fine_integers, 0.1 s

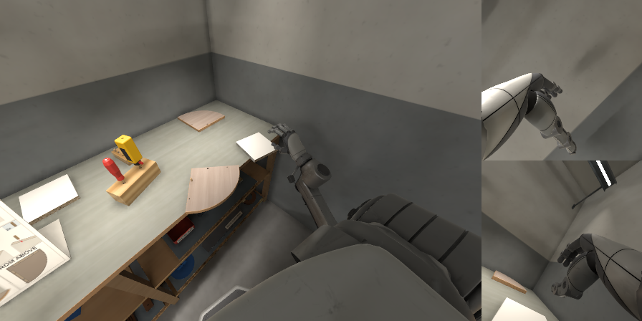R 525 -469 149, 93 2 -36, 36 -1 93, 45, tips 14 20 134, 25 81 135, 6 82 136, -11 82 131. L 643 497 472, 69 32 -65, -68 -2 -73, 104, tips 9 10 133, 25 -112 135, 7 -113 135, -11 -113 131. Base. Head -33 45. Camera 121 -43 593, 59 -38 -71, -54 -84 0
52519,-46945,14937,14750,14851,10363,4509,1358,2021,13418,2470,8138,13539,639,8163,13559,-1105,8190,13120,64266,49691,47163,-17725,14978,-4418,10370,877,992,13309,2489,-11244,13485,650,-11258,13531,-1136,-11319,13131,0,0,0,-5717,7930

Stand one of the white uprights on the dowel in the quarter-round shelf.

51426,-48700,14092,13449,13636,11296,4518,1349,2029,13422,2477,8118,13546,637,8130,13540,-1108,8177,13118,64290,49708,47141,-17716,14978,-4417,10370,877,986,13311,2492,-11249,13484,651,-11251,13532,-1136,-11318,13131,4,-4,5,-5712,7929
